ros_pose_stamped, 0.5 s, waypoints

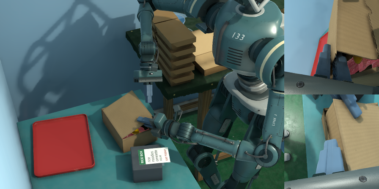R 375 -150 140, 29 51 -81, 95 -3 31, 0. L 444 -86 107, 44 -87 -20, -31 6 -95, 6. Base. Camera 1029 1114 1349, -34 -69 -64, -88 47 -4
right_pose: {position: {x: 0.3747, y: -0.1498, z: 0.1395}, orientation: {x: -0.653, y: -0.692, z: -0.299, w: 0.075}}
right_gripper: {position: 0.0000}
left_pose: {position: {x: 0.4440, y: -0.0859, z: 0.1074}, orientation: {x: -0.273, y: 0.725, z: -0.628, w: 0.071}}
left_gripper: {position: 0.0060}
base: {forward: 0.0000, left: 0.0000, turn_left: 0.000}

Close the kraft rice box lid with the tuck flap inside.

right_pose: {position: {x: 0.4206, y: -0.1629, z: 0.1472}, orientation: {x: -0.654, y: -0.692, z: -0.296, w: 0.077}}
left_pose: {position: {x: 0.4438, y: -0.0859, z: 0.1076}, orientation: {x: -0.271, y: 0.726, z: -0.628, w: 0.071}}
left_gripper: {position: 0.0001}
base: {forward: -0.0002, left: 0.0000, turn_left: 0.000}
